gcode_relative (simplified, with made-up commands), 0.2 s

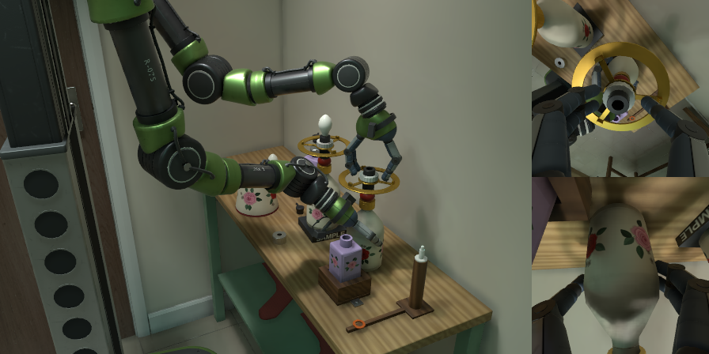R 587 -104 93, 66 17 -74, -25 97 0, 84, tips 0 -50 145, 12 51 146, -12 51 147. L 593 -104 261, -4 3 -100, 74 -67 -5, 55, tips 0 37 146, 12 -35 146, -12 -36 146. Base. Camera 100 -1099 792, 21 87 -44, 97 -25 -3

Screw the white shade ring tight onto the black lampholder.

T1 G91 G1 X0.0 Y0.0 Z0.0 A0.0 B0.0 C0.0 S69.1
T2 G91 G1 X-0.5 Y1.0 Z-1.1 A0.0 B0.0 C0.0 S45.7
T2 M100 (thumb) 0.0 -7.4 -0.1
T2 M100 (index) 0.0 7.8 0.0
T2 M100 (middle) 0.0 7.8 1.0
